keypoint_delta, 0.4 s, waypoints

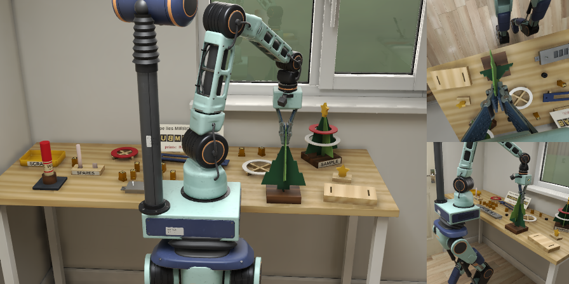R 246 641 1655, 1 100 7, -100 0 7, 2. Base. Camera 1658, 0 37 93, 100 1 0

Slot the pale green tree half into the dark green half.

R501510501494500498502500498 B500500500
